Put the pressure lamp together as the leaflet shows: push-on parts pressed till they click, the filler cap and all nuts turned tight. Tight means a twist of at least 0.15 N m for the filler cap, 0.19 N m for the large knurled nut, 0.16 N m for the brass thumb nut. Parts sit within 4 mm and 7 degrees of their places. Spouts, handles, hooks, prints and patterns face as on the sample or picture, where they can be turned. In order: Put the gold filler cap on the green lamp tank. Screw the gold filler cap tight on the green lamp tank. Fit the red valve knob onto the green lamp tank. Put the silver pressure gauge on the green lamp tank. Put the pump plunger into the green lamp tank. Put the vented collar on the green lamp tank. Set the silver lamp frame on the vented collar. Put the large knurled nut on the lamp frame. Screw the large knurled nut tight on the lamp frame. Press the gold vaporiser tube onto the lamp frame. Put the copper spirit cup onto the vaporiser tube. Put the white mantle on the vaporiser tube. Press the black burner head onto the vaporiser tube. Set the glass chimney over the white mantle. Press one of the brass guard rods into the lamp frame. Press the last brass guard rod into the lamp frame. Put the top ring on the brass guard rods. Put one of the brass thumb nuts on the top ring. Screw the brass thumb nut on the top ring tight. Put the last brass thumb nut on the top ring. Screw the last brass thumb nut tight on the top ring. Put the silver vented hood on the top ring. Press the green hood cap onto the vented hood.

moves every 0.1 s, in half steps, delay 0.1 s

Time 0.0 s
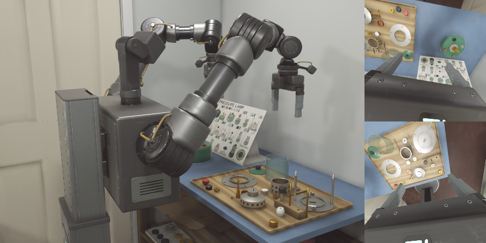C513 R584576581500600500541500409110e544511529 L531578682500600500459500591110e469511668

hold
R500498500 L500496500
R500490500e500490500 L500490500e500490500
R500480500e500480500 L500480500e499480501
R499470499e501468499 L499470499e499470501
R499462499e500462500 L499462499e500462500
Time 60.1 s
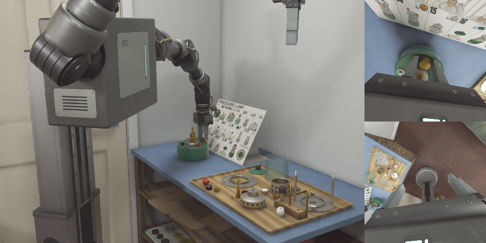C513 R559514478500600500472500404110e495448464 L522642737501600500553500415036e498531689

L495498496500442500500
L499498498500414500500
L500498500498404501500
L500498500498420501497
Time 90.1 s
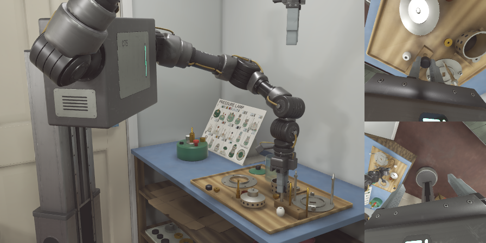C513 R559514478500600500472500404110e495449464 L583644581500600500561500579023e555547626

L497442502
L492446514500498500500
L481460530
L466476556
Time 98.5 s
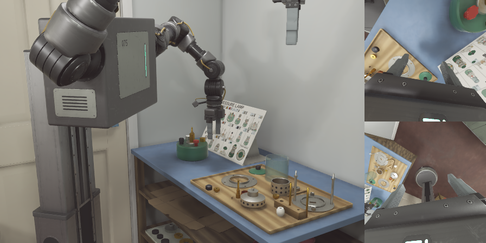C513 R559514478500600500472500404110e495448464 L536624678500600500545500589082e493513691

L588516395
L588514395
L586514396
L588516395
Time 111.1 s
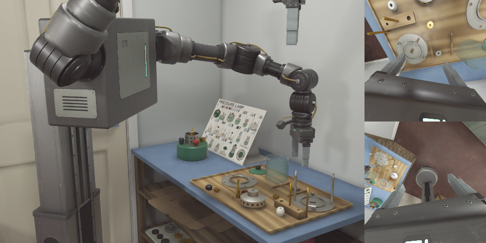C513 R559514478500600500472500404110e495448464 L605626599500600500493500600098e556534632

L542570442501490497500
L523574469501494497500
L510562489
L504538500499498498500
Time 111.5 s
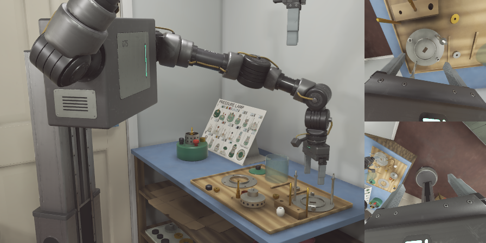C513 R559514478500600500472500404110e495449464 L613639588500600500487500599098e560543606

L501518502
hold
hold
hold
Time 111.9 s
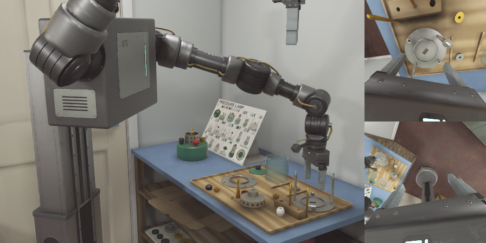C513 R559514478500600500472500404110e495448464 L613642588501600499486501599098e559547601

L499500503
R499500498 L499500505 B500500497
R497500495 L498500508501498502500 B500500494
R494500490500502500500 L496500509 B500500491
R492500486500504500500 L496500512500498500500 B500500488
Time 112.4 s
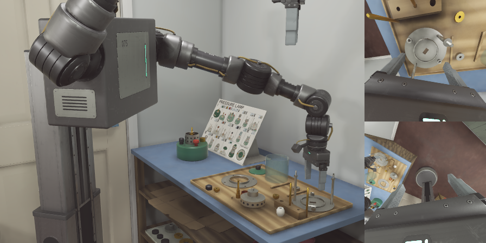C513 R558514476500600500471500404110e494448463 L614643588500600500486500599098e559547600

R493500485 L494500520500496500500 B500500486
R492498488500502500500 L493498526500496500500 B500500483
R493498490500502500500 L492500534500494500500e499488549 B500500482
R494498492 L488500539500494500500 B500500480
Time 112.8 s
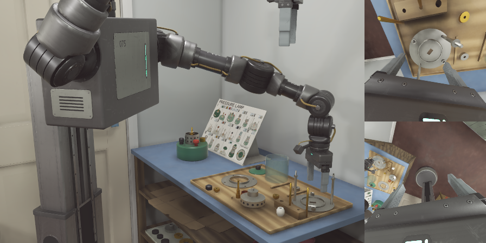C513 R554514468500600500465500406110e490448459 L614643584500600500488500599098e562547600

R494500492500502500500 L488500545500492500500 B500500479
R495500494500502500500 L488498548500492500500 B500500477
R495500494500502500500 L487498552500492500500 B500500477
L486500554500492500500 B500500477
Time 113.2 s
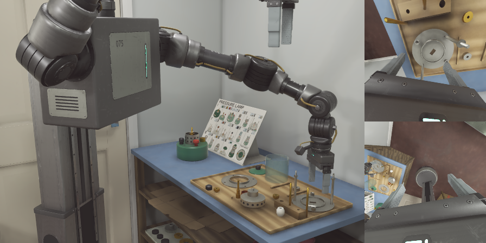C513 R548514459500600500457500410110e483448453 L615643581500600500489500599098e565545604

L485500558500492500500 B500500478
L486500558500490500500 B500500478
L487500559500490500500 B500500479
R500500503 L487500554500492500500 B500500480
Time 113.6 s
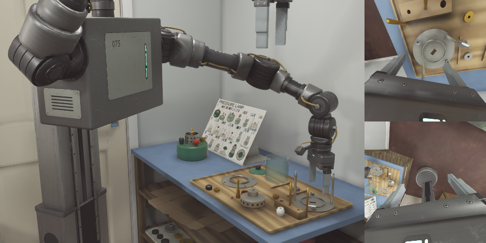C513 R542514451500600500451500413110e477448449 L615643581501600500489500599098e568544607

R503500503 L486498553500492500500 B500500482
R504500504500498500500 L487500551500492500500 B500500484
R504500507 L489500547500492500500 B500500486
R507500510500498500500 L490500541500494500500 B500500489
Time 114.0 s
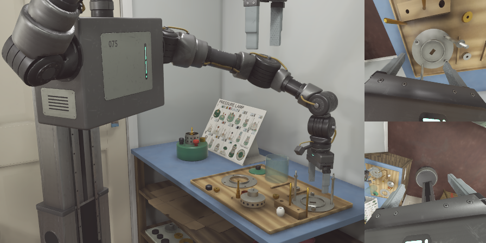C513 R537514446500600500447500415110e472448448 L615643582501600500489500599098e570544611

R507500510500498500500 L492500537500494500500 B500500491
R509500508500498500500 L492500531 B500500495
R509500508500498500500 L493500524500496500500 B500500497
R510500510500496500500 L495500520
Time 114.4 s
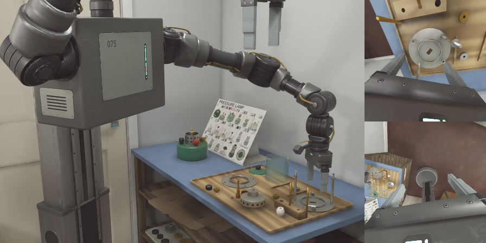C513 R537514446500600500446500416110e471448449 L614643585501600500488500599098e570543614

R507500510 L496500513500498500500
R504500507 L496498510500498500500
hold
R500500500 L499500501
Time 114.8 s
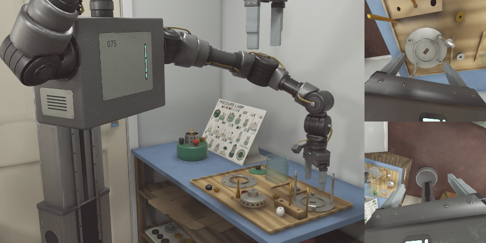C513 R538514448500600500448500415110e473449451 L613643588501600500486500599098e569543617

L500500500
hold
hold
L500518500
L499538501
